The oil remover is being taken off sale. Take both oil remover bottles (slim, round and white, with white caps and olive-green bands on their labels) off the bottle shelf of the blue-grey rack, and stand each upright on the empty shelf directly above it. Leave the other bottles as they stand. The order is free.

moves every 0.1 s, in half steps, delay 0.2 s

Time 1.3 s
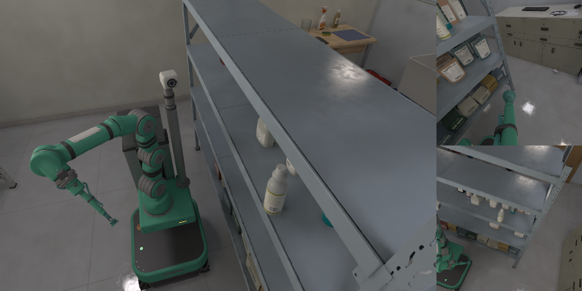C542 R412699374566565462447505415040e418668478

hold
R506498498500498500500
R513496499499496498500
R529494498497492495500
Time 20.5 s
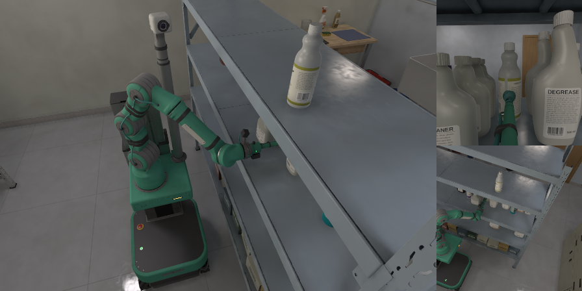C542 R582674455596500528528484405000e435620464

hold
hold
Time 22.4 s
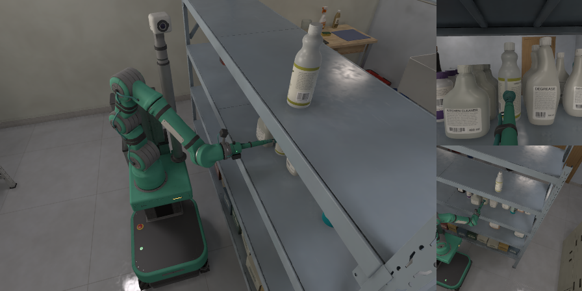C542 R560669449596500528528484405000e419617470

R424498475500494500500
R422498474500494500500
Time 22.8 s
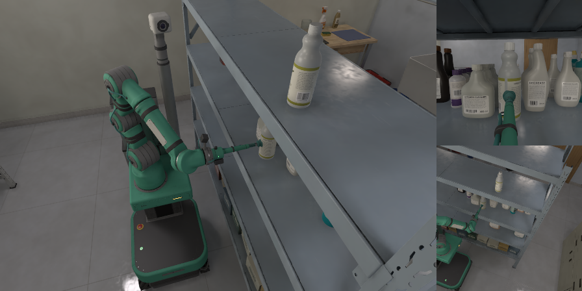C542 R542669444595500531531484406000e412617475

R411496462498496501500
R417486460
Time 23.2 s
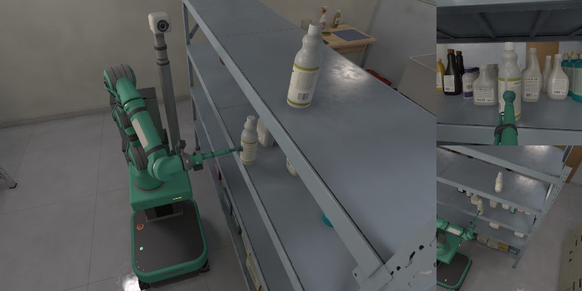C542 R522669436594500534533484407000e409618481

R450432470
R462414474
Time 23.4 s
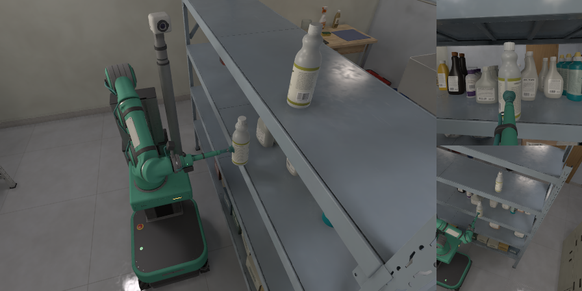C542 R514665432594500534533484407000e409618483

R476402477
R488394481
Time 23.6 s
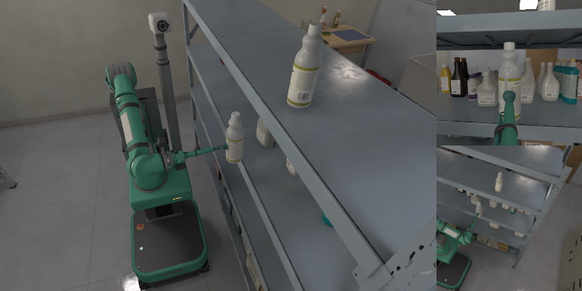C542 R509657429594501534534484407000e409617486

R496392486
R502390489501502497500
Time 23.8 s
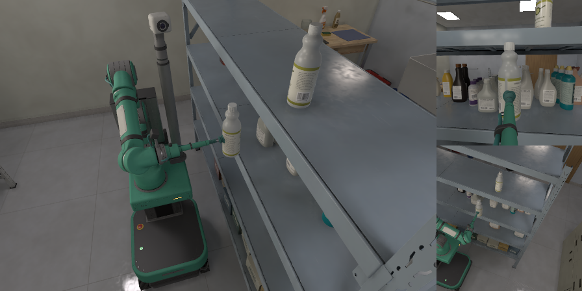C542 R506646427594501534534484407000e409617489

R505390490
R505390492
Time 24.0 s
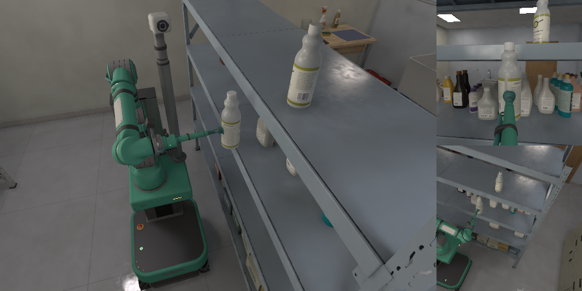C542 R506634425594501534534484407000e409616490

R506392491
R506392491
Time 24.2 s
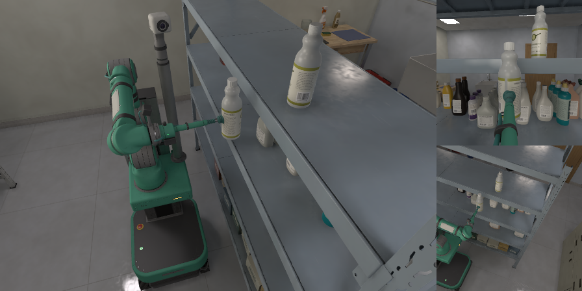C542 R506621424594501534534484407000e409616491

R506392491
R506392494
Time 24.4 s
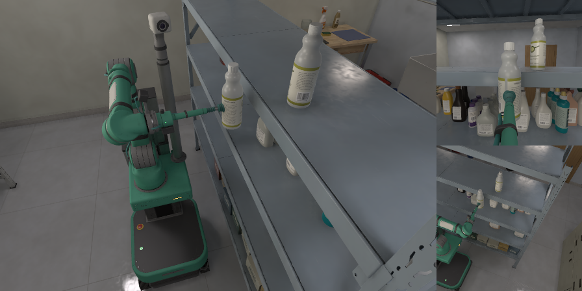C542 R506610423594501534534484407000e409615490

R506394494
R506404494
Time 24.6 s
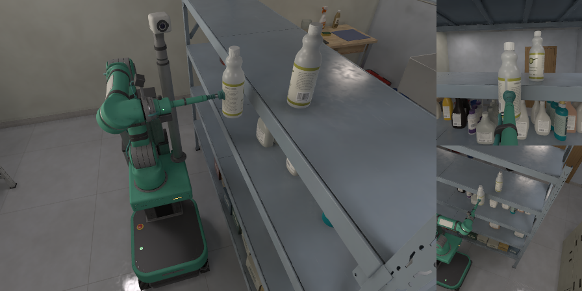C542 R507598422594501534534484407000e410614488

R506418494501502497500
R505440497
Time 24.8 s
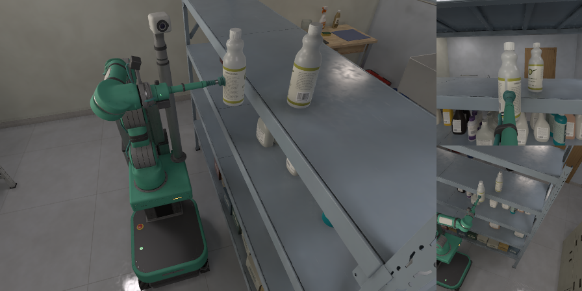C542 R507586421594501534534484407000e410613485

R504462500
R503482501
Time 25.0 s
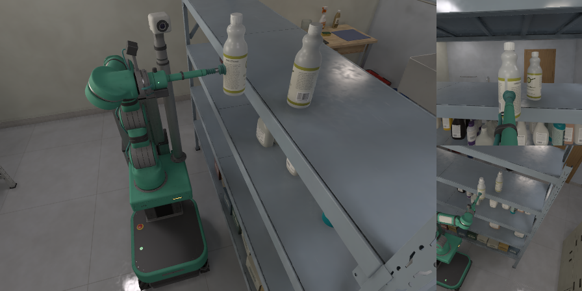C542 R507578421594501533533484407000e411613482

R503494501
hold
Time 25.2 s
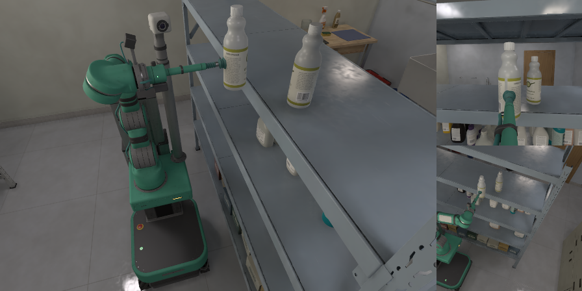C542 R507575421594500533533484407000e412613481

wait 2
R512500504
R523500506
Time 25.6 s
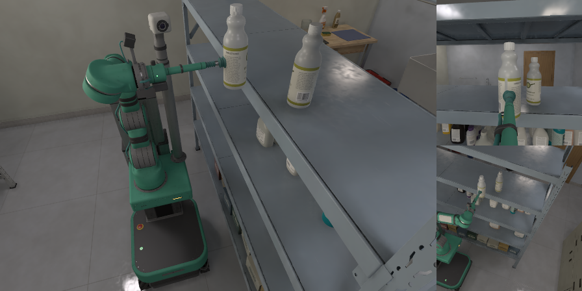C542 R507574421594500533532484407000e412613480

R538500511
R554502513
